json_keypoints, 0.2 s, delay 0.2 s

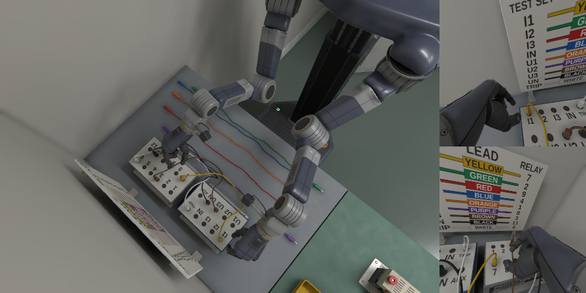R 694 -140 162, 34 29 -89, 85 -50 16, 10, tips 15 30 124, 15 64 125, 7 44 73, -10 41 65, -21 39 59. L 754 165 162, 21 -38 -90, -96 -26 -11, 9, tips 16 -30 124, 15 -64 125, 7 -44 71, -10 -39 63, -22 -40 56. Base. Camera 765 182 1082, -22 -26 -94, -68 73 -5
{"right": {"points": [653.1, -174.5, 269.7, 681.4, -132.2, 160.1, 706.5, -147.1, 164.8], "thumb": [15.1, 29.6, 124.1], "index": [15.3, 64.3, 125.4], "middle": [6.7, 43.9, 73.3], "ring": [-10.2, 40.8, 65.0], "little": [-21.4, 39.5, 59.4]}, "left": {"points": [729.3, 209.7, 270.5, 739.9, 160.9, 160.5, 768.1, 168.4, 163.7], "thumb": [15.9, -29.9, 124.4], "index": [15.2, -64.3, 125.2], "middle": [6.6, -44.1, 71.4], "ring": [-10.0, -39.0, 62.8], "little": [-21.7, -39.7, 55.7]}, "base": [0.0, 0.0, 0.000]}

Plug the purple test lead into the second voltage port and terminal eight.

{"right": {"points": [651.3, -180.9, 303.2, 665.6, -166.6, 184.1, 691.9, -177.7, 189.4], "thumb": [15.2, 29.4, 124.0], "index": [15.3, 63.3, 125.4], "middle": [6.6, 43.9, 74.1], "ring": [-10.2, 39.8, 66.2], "little": [-21.0, 39.5, 59.4]}, "left": {"points": [711.6, 203.8, 304.1, 714.5, 185.6, 184.7, 742.7, 191.0, 188.0], "thumb": [15.7, -30.0, 124.4], "index": [15.0, -64.1, 125.1], "middle": [6.6, -43.6, 74.5], "ring": [-10.0, -40.0, 65.4], "little": [-21.8, -39.8, 58.0]}}
